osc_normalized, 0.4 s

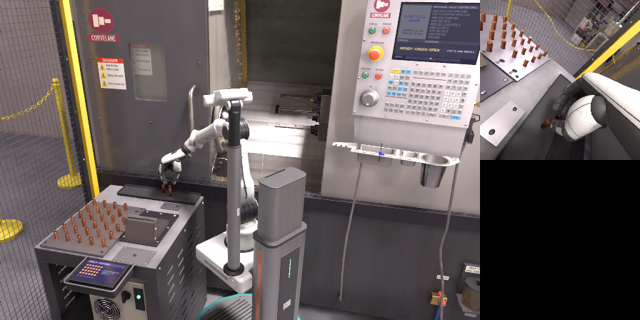R 602 49 946, 7 7 -100, 74 66 9, 18, tips 21 47 177, 34 86 178, 9 86 178, -14 57 94, -30 55 84. Base. Camera -1005 972 1863, 68 -61 -40, -66 -75 1

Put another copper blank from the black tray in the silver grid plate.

[0.016, -0.030, -0.009, 0.001, -0.011, -0.027, 0.75, 0.000, 0.000, 0.000, 0.000, 0.000, 0.000, 0.000, 0.000, 0.000, 0.000, 0.000, 0.000, 0.000, 0.000, 0.000, 0.000, 0.000, 0.000]
